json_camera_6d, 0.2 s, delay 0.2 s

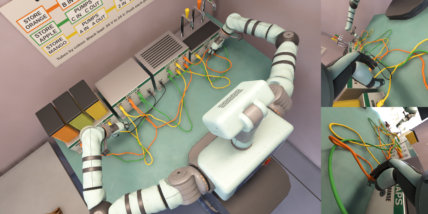R 311 -319 1248, 1 29 96, -78 61 -18, 9, tips 12 29 104, 18 50 105, 4 51 105. L -184 117 1016, 4 30 95, -77 62 -16, 39, tips 12 -13 104, 18 -65 105, 4 -65 105. Base. Camera 1104, -10 -39 -92
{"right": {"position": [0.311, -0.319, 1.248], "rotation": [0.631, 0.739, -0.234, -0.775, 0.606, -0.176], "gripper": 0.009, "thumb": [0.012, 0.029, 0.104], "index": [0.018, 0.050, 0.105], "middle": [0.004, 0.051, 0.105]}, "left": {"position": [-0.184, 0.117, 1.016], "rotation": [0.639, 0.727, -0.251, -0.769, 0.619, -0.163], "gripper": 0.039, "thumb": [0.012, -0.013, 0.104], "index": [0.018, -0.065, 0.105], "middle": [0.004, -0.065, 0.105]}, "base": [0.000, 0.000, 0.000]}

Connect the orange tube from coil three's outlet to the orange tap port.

{"right": {"position": [0.301, -0.331, 1.255], "rotation": [0.625, 0.758, -0.187, -0.780, 0.601, -0.173], "gripper": 0.000, "thumb": [0.015, 0.046, 0.097], "index": [0.017, 0.040, 0.100], "middle": [0.004, 0.044, 0.103]}, "left": {"position": [-0.184, 0.117, 1.016], "rotation": [0.639, 0.727, -0.251, -0.768, 0.619, -0.162], "gripper": 0.039, "thumb": [0.012, -0.014, 0.104], "index": [0.018, -0.065, 0.105], "middle": [0.004, -0.065, 0.105]}, "base": [0.000, 0.000, 0.000]}
